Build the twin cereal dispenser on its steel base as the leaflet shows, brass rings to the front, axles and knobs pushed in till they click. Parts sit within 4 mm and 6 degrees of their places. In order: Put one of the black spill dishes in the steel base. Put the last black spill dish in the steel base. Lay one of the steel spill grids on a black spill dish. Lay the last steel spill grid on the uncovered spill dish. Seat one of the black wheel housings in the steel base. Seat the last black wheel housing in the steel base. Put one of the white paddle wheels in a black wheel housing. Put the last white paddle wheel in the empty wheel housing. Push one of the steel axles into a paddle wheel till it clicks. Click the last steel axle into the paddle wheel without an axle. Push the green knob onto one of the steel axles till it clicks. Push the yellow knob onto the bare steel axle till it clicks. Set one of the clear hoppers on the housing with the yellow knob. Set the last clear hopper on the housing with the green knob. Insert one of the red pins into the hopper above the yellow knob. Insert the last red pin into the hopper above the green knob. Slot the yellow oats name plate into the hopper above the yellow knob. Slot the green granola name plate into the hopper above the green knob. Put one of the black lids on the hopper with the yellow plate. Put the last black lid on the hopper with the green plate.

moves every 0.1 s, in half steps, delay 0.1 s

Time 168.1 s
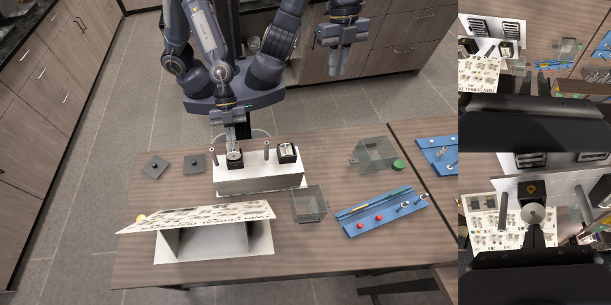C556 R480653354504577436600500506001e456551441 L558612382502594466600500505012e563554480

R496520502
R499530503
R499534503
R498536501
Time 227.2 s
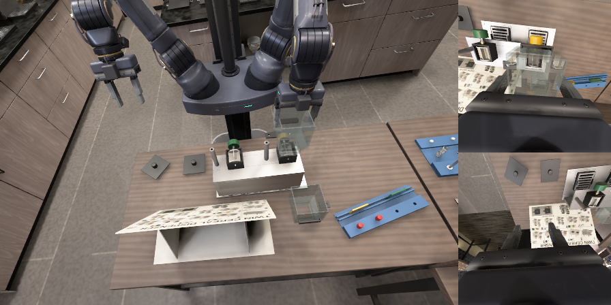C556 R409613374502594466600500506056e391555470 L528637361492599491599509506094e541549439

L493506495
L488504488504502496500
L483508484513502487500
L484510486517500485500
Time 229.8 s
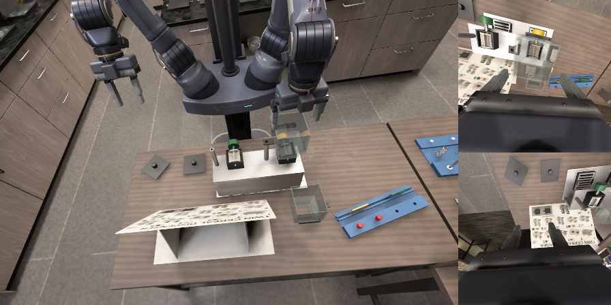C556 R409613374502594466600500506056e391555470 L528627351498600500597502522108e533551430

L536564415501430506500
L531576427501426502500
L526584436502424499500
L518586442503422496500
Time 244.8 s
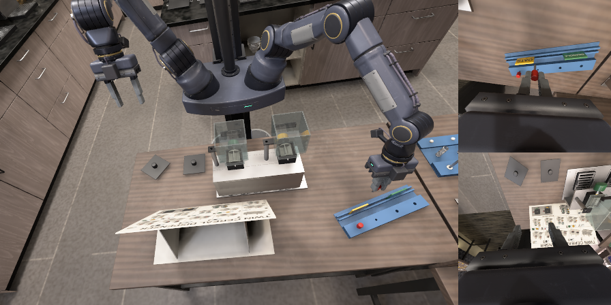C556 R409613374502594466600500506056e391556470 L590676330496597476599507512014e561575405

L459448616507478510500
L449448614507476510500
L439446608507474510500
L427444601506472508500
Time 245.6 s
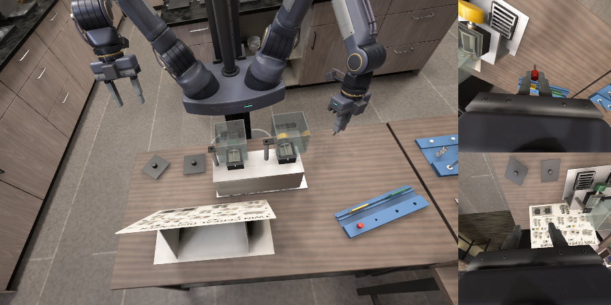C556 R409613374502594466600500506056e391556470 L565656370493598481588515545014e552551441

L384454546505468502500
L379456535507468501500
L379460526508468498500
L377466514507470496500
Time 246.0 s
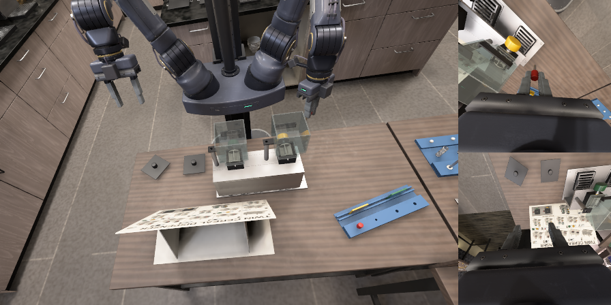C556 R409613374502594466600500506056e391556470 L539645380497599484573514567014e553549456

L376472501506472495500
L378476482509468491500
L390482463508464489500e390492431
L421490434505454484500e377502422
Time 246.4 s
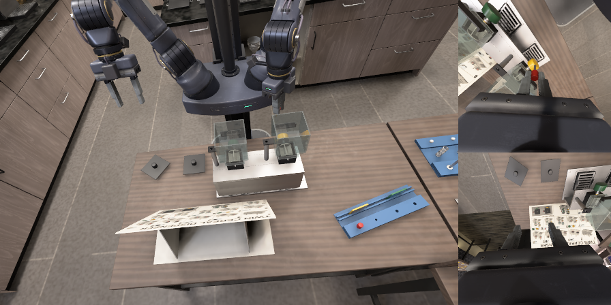C556 R409613374502594466600500506056e391556470 L517640379504599488560507580014e544547450

L458496414501450479500
L493502414497454481500
L514504433495466485500
L519502457496480491500
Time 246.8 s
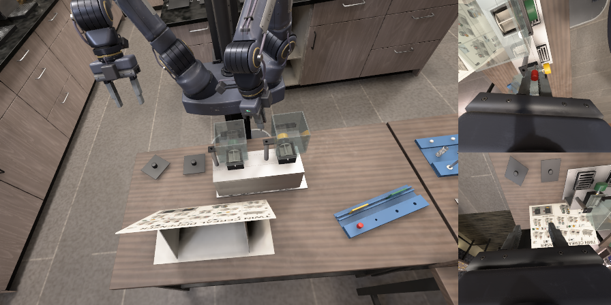C556 R409613374502594466600500506056e391555470 L506640362521598495528499596014e518551431

L513500476496490496500
L508500489496494497500
hold
hold
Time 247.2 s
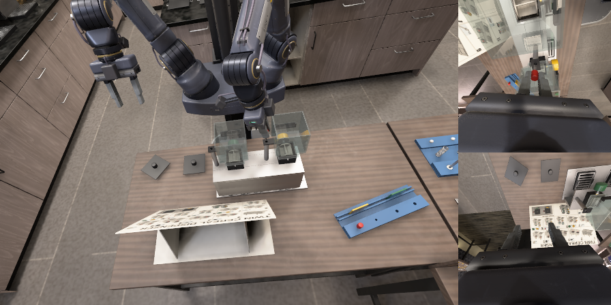C556 R409613374502594466600500506056e391555470 L508640357525597495520500598014e516553429

hold
L504498503
L504500504
L504506504
L504512503
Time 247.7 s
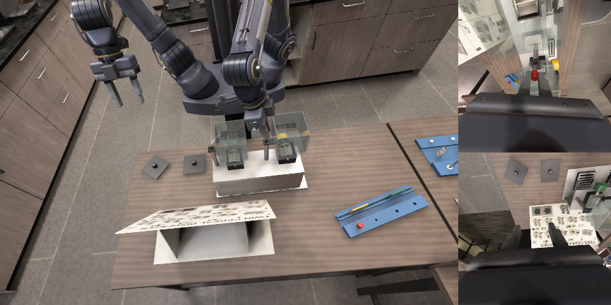C556 R409613374502594466600500506056e391555470 L509640357525597495520500598014e516553429

L501516502
L501514502
L501512502
L502510504
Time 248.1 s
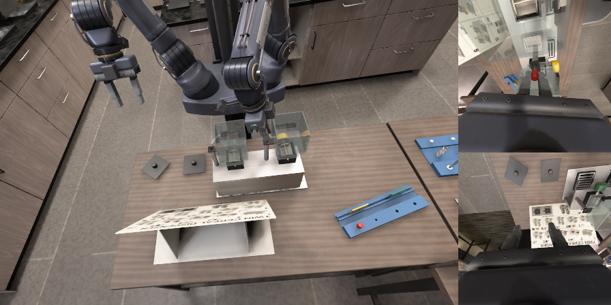C556 R409613374502594466600500506056e391555470 L509643357526597495520500598014e515553428

L502506504
hold
hold
L501512502
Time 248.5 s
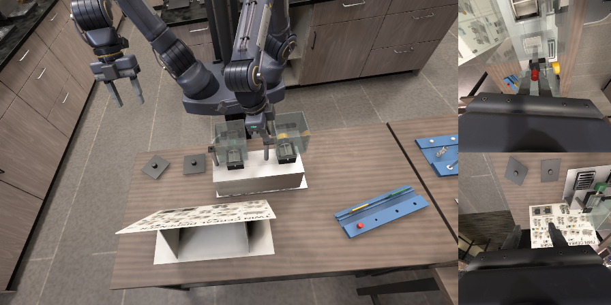C556 R409613374502594466600500506056e391555470 L509645357525597495520500598014e515553428

L501522502
L501524502
L501518502
hold
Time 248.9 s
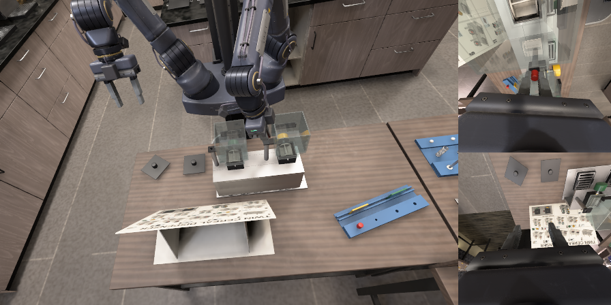C556 R409613374502594466600500506056e391555470 L509649357526597495520500598014e513554426

L502502504
hold
hold
L502500504500500500512
L502498504
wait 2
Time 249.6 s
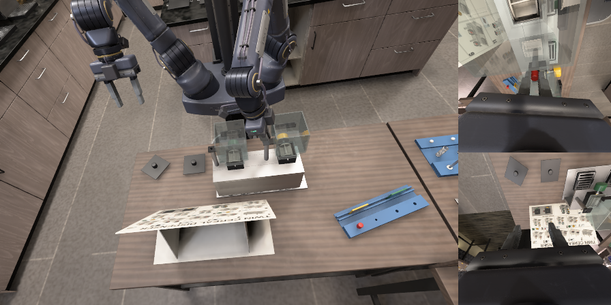C556 R409613374502594466600500506056e391555470 L509649357526596494520500598014e513554426

hold
L503498501
hold
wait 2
L495472503
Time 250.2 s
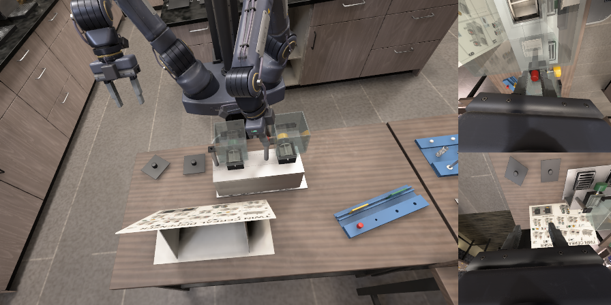C556 R409613374502594466600500506056e391555470 L509649357526596495520500598026e514554426

L487444504
L480418505
L485414501500502500500
L514424471494510501500
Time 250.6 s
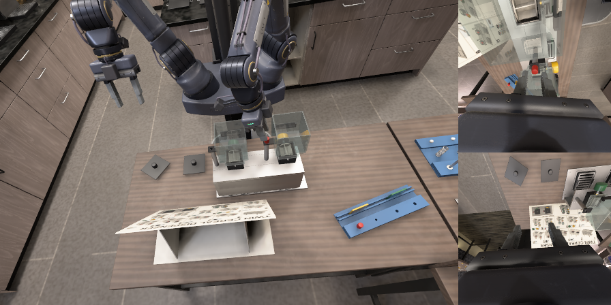C556 R409613374502594466600500506056e391555470 L506637357526597494520500598026e515552430

L549444436489520501503
L580466414492526502500
L594488411500530500500
L602512418510530497500
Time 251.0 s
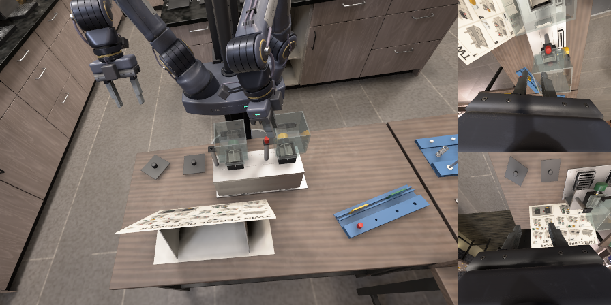C556 R409613374502594466600500506056e391555470 L516627344523596486534505594026e522554424

L600532431518530496505
L601552437520532495500
L595566440515532495500
L586578444508530494500
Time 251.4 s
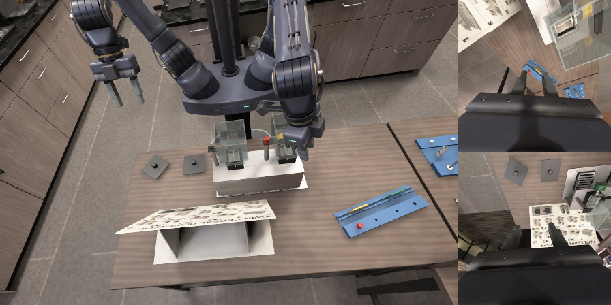C556 R409613374502594466600500506056e391555470 L535633330523597492552494585031e526561412

L582590444504530496504
L577594449499532498500
L575596454496534502500
L575598458496536504500
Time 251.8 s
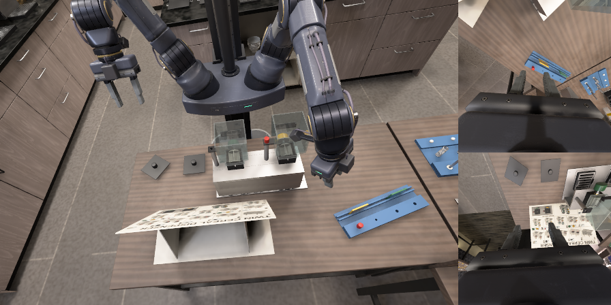C556 R409613374502594466600500506056e391556471 L552651318524597492569489572035e533573399

L572598460495536507500
L571598463493538508500
L566594467491538509500
L556578473490532507500
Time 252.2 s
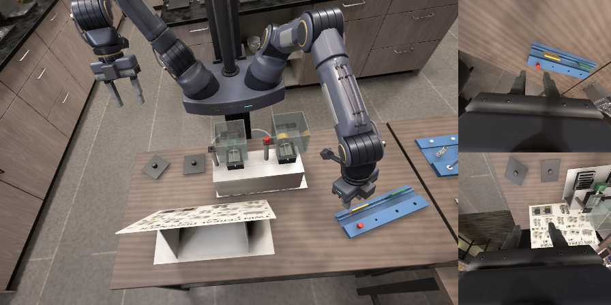C556 R409613374502594466600500506056e391556471 L567672310517597484586494551035e545585391

L541558480491524504500
L525536488495516503500
L517522494496510502500
L507508496
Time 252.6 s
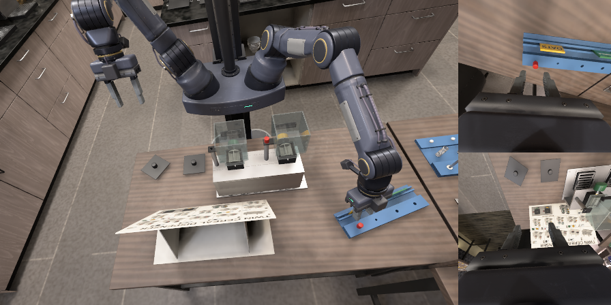C556 R409613374502594466600500506056e391556471 L577685305510597477594499535035e555596388

hold
L498498501
hold
hold
hold
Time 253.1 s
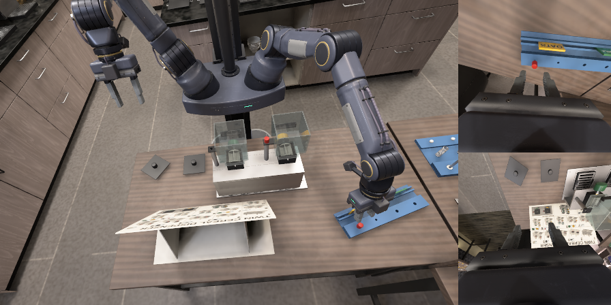C556 R409613374502594466600500506056e391556471 L578687304509597476594500533035e557597388

L501524497
L503548492
L504560489
L505550488
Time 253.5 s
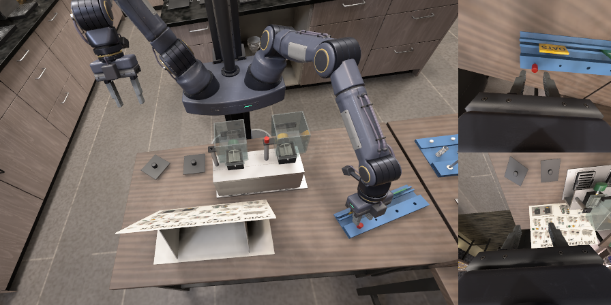C556 R409613374502594466600500506056e391556471 L578693303509597476594500533035e557601386

L503538492
L502524495498500501465
L502512499
L500504500
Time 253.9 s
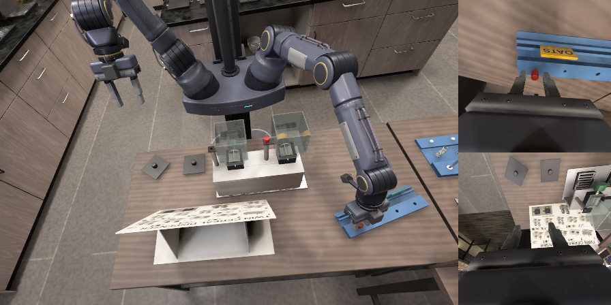C556 R409613374502594466600500506056e391556471 L579701301508597476594500533035e557610384

hold
hold
hold
hold
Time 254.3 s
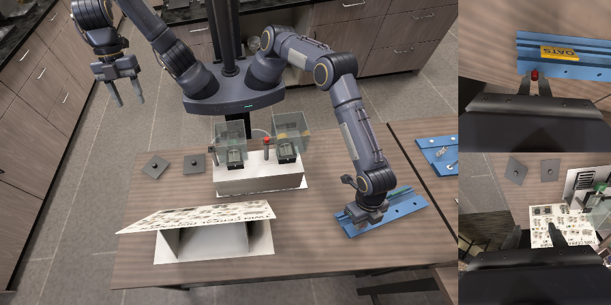C556 R409613374502594466600500506056e391556471 L579701301508597475594500533015e557610384

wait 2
L501482502
L501466502
L499456503
L496454504
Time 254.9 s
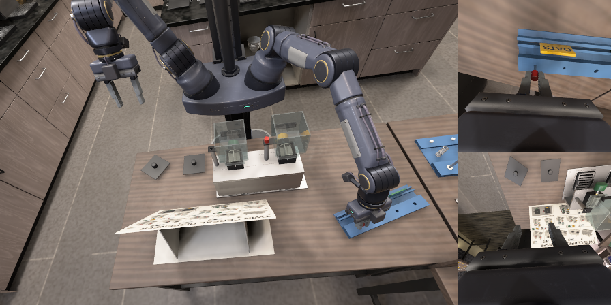C556 R409613374502594466600500506056e391556471 L579697301508597475594500533015e557608384

L482446509503498501500
L460436513504494503500
L430428521507488505500
L410426529509484509500
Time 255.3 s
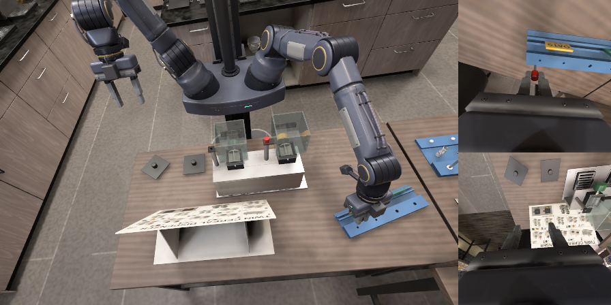C556 R409613374502594466600500506056e391556471 L571684303507597478593501537015e553596387

L396424533509480509500
L396428533509480509500
L394428534509482509500
L393428537509482509500
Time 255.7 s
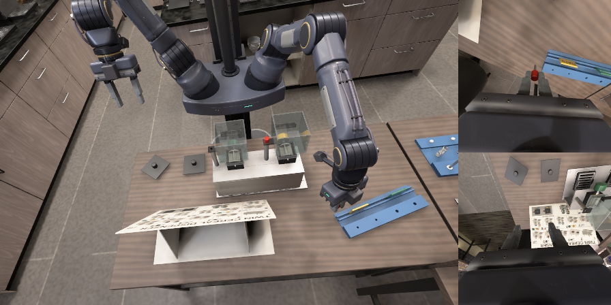C556 R409613374502594466600500506056e391555471 L552671309504599484587504548015e545586391

L392430540508482507500
L393430541507484505500
L397428544504486504500
L399428548502486504500
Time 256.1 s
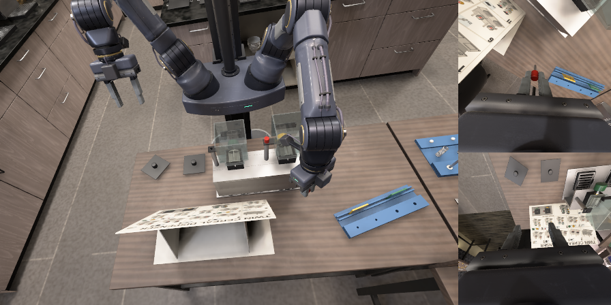C556 R409613374502594466600500506056e391555470 L528654318501599489580506560015e533572399

L402430550499486503500
L400432551498488501500
L400434550500486500500
L396440547503484501500
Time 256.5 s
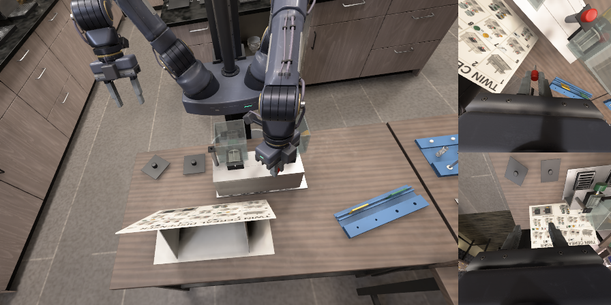C556 R409613374502594466600500506056e391555470 L507640328502599488574507567015e524563409

L388446540504478500500
L386456532509472500500
L382466523513466498500
L379474517514460497500
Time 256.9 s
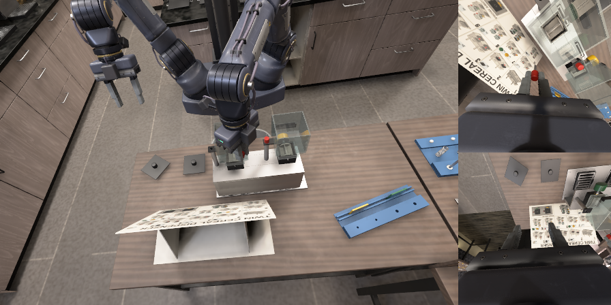C556 R409613374502594466600500506056e391555470 L486631334503600493562503578015e515563411

L383490524514452493500
L398506537510444488500
L433526560502438481500
L470540575493438477500
